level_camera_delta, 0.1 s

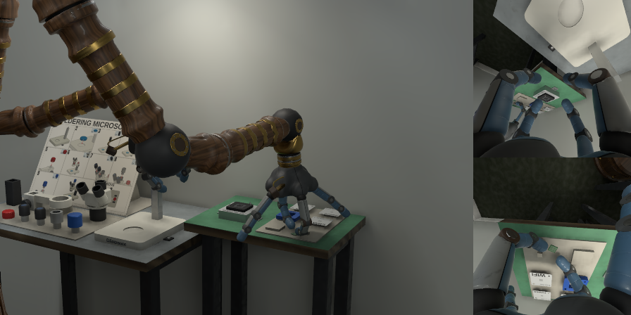R 156 553 1549, 11 99 4, -32 0 95, 30, tips 0 -25 163, 146 0 157, 0 25 163, -146 0 157. L -179 454 1688, 40 91 7, -81 32 50, 67, tips 0 44 178, 43 0 179, 0 -43 178, -43 0 179. Base. Camera 1367, 0 23 97, 100 -1 0

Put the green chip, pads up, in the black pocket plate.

R499507500500500500501t500500500i500500500m500500500r500500500 L500500500500500500501t500500500i500500500m500500500r500500500 B500500500
